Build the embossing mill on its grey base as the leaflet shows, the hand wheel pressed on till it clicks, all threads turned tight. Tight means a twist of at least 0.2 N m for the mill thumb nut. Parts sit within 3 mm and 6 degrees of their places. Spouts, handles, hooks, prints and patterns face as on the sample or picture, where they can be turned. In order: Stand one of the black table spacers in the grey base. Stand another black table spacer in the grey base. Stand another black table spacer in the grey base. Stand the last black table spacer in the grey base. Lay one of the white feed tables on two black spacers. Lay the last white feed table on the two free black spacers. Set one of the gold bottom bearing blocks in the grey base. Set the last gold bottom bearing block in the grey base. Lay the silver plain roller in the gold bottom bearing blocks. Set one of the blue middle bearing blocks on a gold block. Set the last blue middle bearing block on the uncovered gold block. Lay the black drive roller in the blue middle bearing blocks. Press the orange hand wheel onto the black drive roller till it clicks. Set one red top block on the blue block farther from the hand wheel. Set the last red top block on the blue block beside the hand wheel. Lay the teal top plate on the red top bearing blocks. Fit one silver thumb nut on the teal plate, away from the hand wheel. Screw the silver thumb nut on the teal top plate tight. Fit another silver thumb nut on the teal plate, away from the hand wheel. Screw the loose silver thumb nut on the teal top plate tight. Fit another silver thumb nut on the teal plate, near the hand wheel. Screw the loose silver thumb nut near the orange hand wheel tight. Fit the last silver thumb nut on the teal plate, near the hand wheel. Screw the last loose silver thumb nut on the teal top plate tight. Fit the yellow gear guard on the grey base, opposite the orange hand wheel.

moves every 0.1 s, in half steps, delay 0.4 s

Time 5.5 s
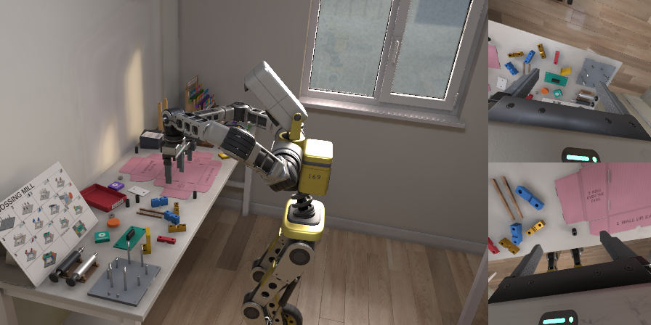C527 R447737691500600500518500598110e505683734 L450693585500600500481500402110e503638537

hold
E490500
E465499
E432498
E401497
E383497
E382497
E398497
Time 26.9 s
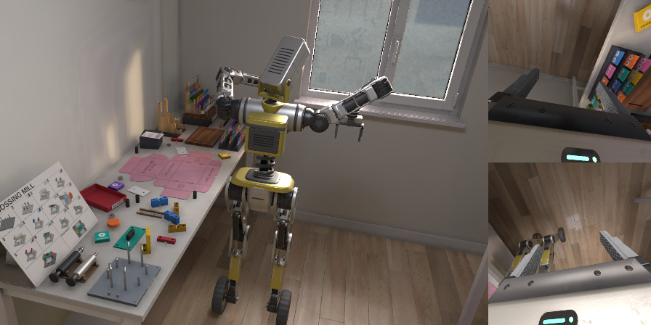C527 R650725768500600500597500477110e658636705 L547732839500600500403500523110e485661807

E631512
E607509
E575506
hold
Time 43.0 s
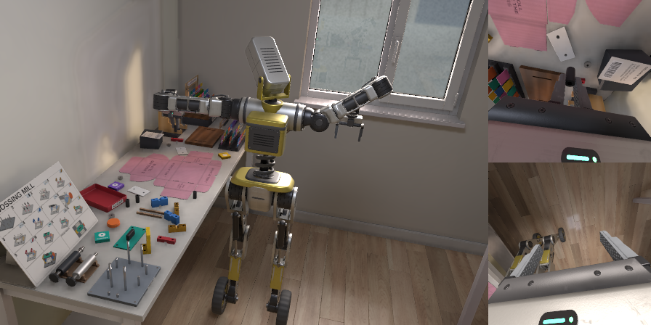C527 R650725769500600500597500477110e658636706 L424741820507596529404499526016e415677734

L530496504
L515498501
hold
hold
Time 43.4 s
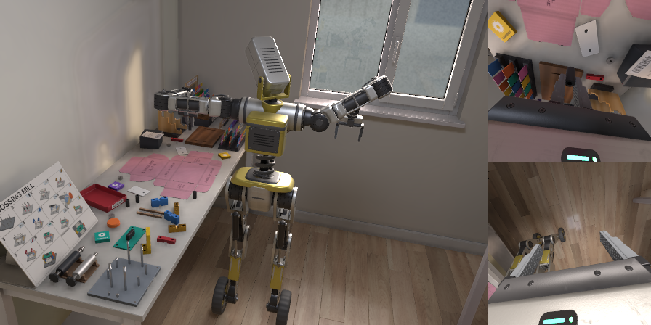C527 R650725769500600500597500477110e658636706 L441739822506596529403499525016e415677739

hold
hold
B499500500
B492500500
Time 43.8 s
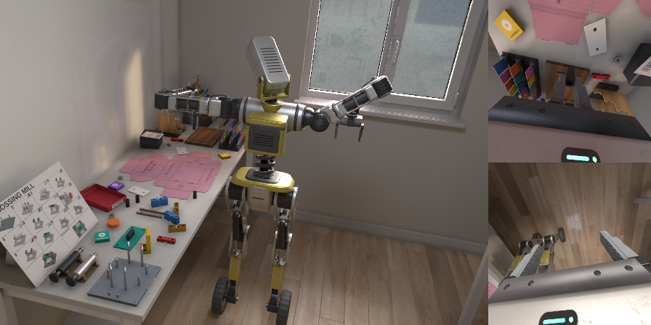C527 R650725769500600500597500477110e658636705 L444739823507596529403499526016e415677740

B478500500
L499498497501500498500 B463500500
B452500500
B445500500
B444500500
B447500500
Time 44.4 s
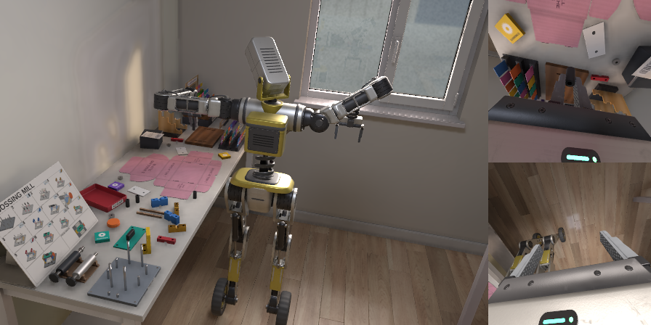C527 R648725763500600500597500477110e656636697 L443739817507596528403499526016e413677731

B456500500
B468500500
B483500500
B496500502
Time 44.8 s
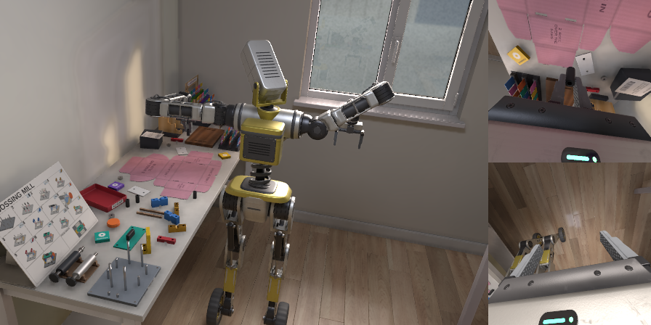C527 R642725739500600500597500477110e650636673 L437739793507595529403500525016e407677708

B502500506
B502500513
B500500520
B499500526
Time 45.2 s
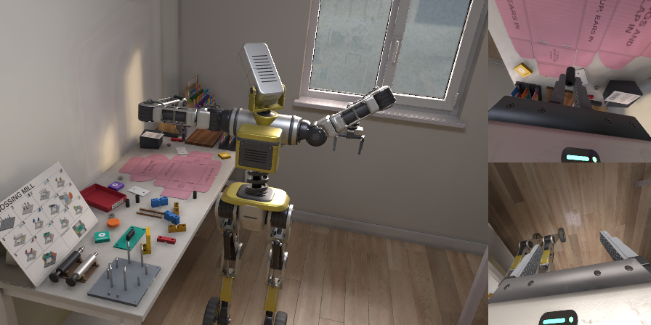C527 R640725727500600501597500477110e648636664 L434738781508595529403500525016e405677698

L498500499 B499500532
R499500502 B500500539
L498500499 B500500545
B500500550
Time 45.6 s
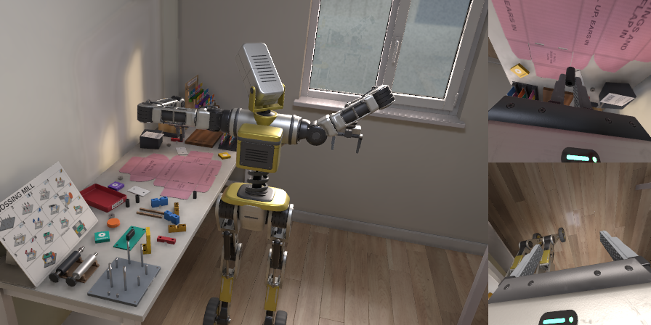C527 R637725733500600500598500481110e648636672 L429739777506595529402500521016e403677692

B500500555
B500500560
R499500502 B500500564
L500500497 B500500568
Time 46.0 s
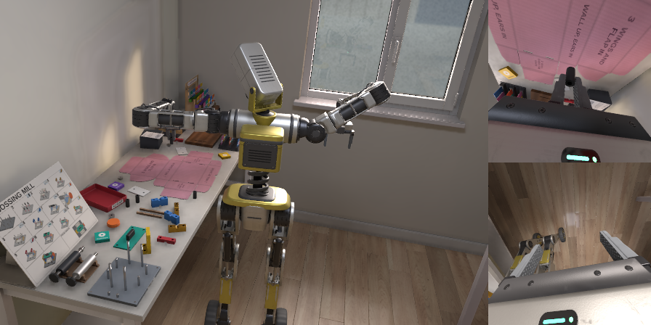C527 R628725746500600500600500494110e646636688 L416739763502595530400500508016e402677674

B500500572
B500500576
B500500578
B500500580
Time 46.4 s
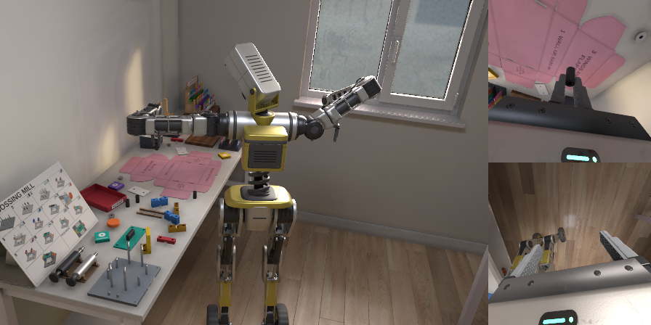C527 R614725761500600500599500510110e643636704 L402739743498595530400500492016e402677655

B500500581
B500500582
B500500583
B500500583
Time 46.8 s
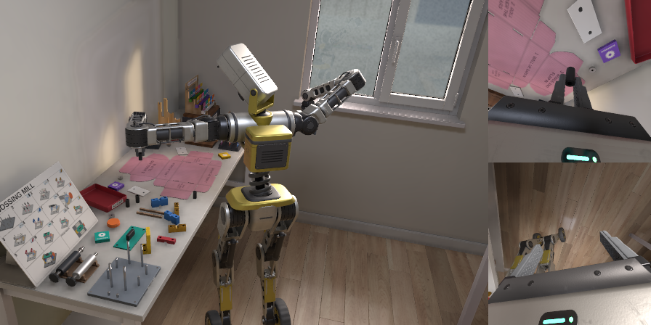C527 R587725779500600500593500536110e627636735 L387739707490595528406500466016e412677618

B500500582
B500500580
B500500579
B500500577
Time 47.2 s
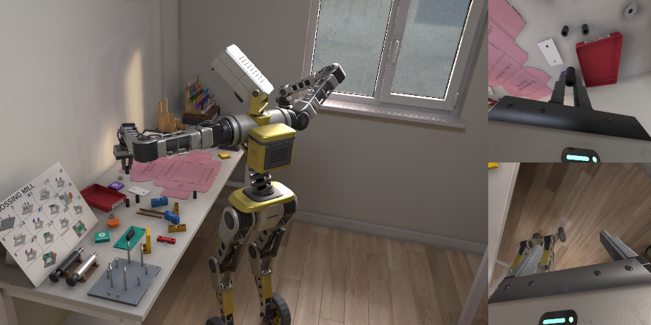C527 R557725790500600500581500559110e607636758 L382739669483595524418500443016e429677590

B500500574
B500500570
B500500566
B500500562
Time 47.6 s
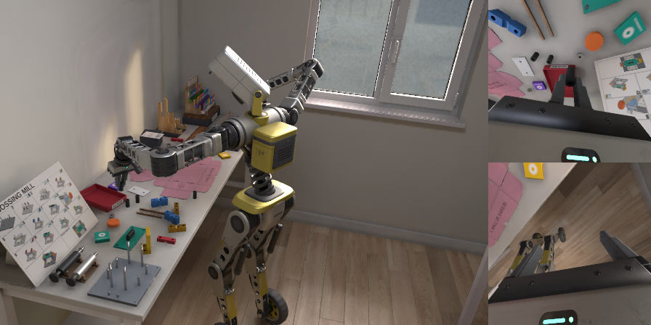C527 R530725793500600500566500575110e589636771 L386739637478595520432500427016e445677572

B500500558
B500500553
B500500548
L499500502 B500500542
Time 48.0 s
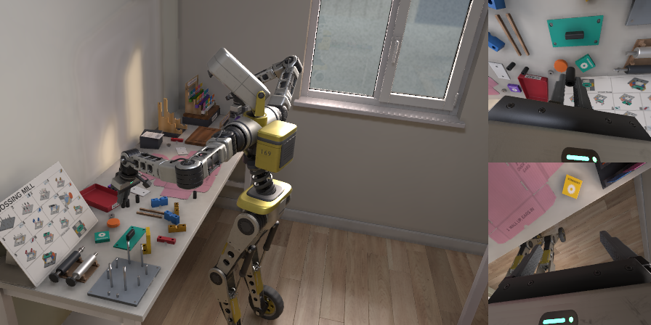C527 R503725790500600500548500587110e566636781 L396739606474595515450500414016e469677556

R502500501 B500500536
B500500529
B500500523
L497500501 B500500517
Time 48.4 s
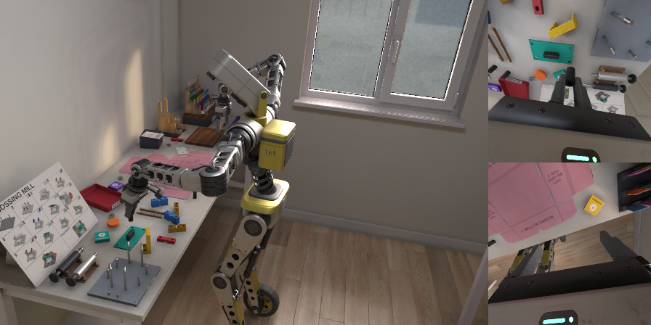C527 R481725783500600500532500595110e543636786 L410739582472595510466500406016e492677546

R502500501 B500500510
hold
hold
hold
